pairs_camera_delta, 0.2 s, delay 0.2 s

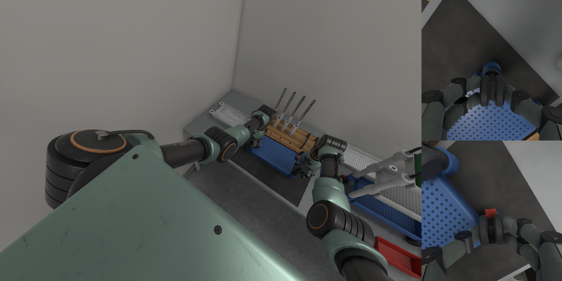R 465 153 736, 0 57 82, 29 78 -55, 23, tips 0 -20 145, 12 19 146, -12 20 147. L 252 14 834, 0 57 82, -1 -82 57, 23, tips 0 21 145, 12 -20 147, -12 -19 146. Base. Head 37 55. Camera 768, 0 -57 -82

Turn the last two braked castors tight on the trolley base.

R: position x=+1 y=+1 z=-4 rotation rx=+0.3 ry=+14.9 rz=+21.6 grip=+1 thumb thumb_x=+0 thumb_y=-2 thumb_z=+0 index index_x=+0 index_y=+2 index_z=+0 middle middle_x=+0 middle_y=+2 middle_z=+0 | L: position x=+2 y=+1 z=-4 rotation rx=+0.1 ry=+15.4 rz=+21.3 grip=+1 thumb thumb_x=+0 thumb_y=+2 thumb_z=+0 index index_x=+0 index_y=-2 index_z=+0 middle middle_x=+0 middle_y=-2 middle_z=+0 | base forward=+0 left=+0 turn_left=+0.0
